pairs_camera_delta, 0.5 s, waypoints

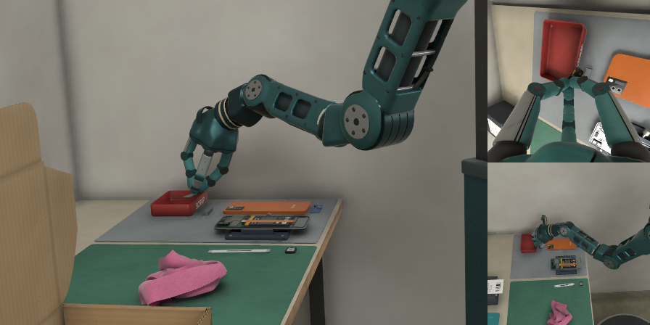R -91 42 1570, -33 84 42, 76 50 -40, 1, tips 0 -7 152, 8 5 153, -8 5 153. Base. Camera 395, -6 -98 -19

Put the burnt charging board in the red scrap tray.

position x=-43 y=-1 z=+37 rotation rx=+0.6 ry=+4.5 rz=+1.1 grip=-1 thumb thumb_x=+0 thumb_y=+3 thumb_z=-1 index index_x=-5 index_y=-3 index_z=-3 middle middle_x=+5 middle_y=-3 middle_z=-3 | base forward=+0 left=+0 turn_left=+0.0
